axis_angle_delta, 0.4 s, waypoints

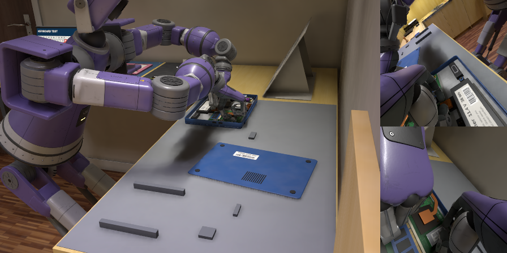R 453 261 17, 1 0 -100, 86 50 0, 0, tips 18 36 106, 19 58 107, 6 44 75, -10 40 66. L 369 338 22, 0 0 -100, 0 100 0, 1, tips 18 -35 106, 18 -58 108, 7 -44 74, -10 -40 66. Base. Camera 735 -913 514, -32 86 -39, 94 33 -5

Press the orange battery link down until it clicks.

right position: 0.0 0.0 -0.4; gripper: 0.1; thumb: 0.0 0.0 0.0; index: 0.0 0.0 0.0; middle: 0.0 0.0 0.0; ring: 0.0 0.0 0.1
left position: 0.0 0.0 -0.7; gripper: 0.1; thumb: 0.0 0.0 0.0; index: 0.0 0.0 0.0; middle: 0.0 0.0 0.0; ring: 0.0 0.0 0.0
